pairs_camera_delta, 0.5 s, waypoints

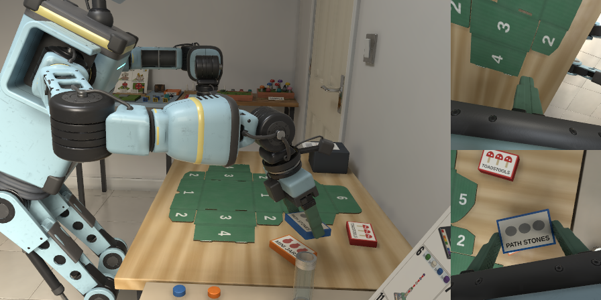R 156 137 775, 38 84 39, 33 27 -90, 83. L -59 -53 1260, -2 96 29, -100 0 -6, 0. Base. Camera 437, 2 -96 -29

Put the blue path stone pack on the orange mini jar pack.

R: position x=-36 y=+2 z=+11 rotation rx=+0.8 ry=-11.5 rz=-3.5 grip=-4 | L: position x=+0 y=+0 z=+0 | base forward=+0 left=+0 turn_left=+0.0
